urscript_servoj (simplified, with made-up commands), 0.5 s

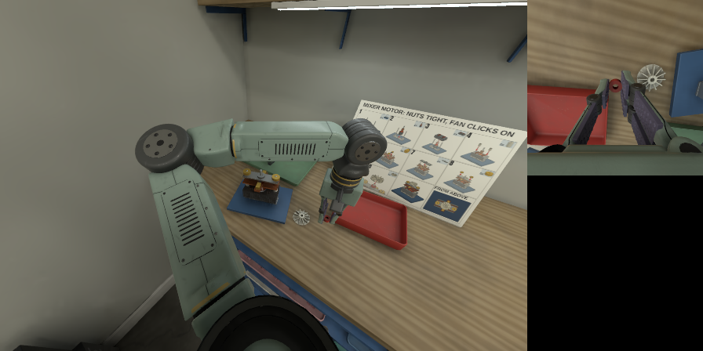R joints -40 108 74 127 67 92 114, 545 -165 926, 0 1 -100, 40 92 1, 18. Torso joints 613. Base. Head 3 42. Camera 240 4 1349, 74 4 -67, 5 -100 0
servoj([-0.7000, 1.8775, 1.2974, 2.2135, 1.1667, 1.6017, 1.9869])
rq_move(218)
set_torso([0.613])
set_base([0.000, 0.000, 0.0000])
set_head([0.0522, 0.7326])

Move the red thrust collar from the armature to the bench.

servoj([-0.6697, 1.8260, 1.4048, 2.2616, 1.2727, 1.5304, 1.9577])
rq_move(235)
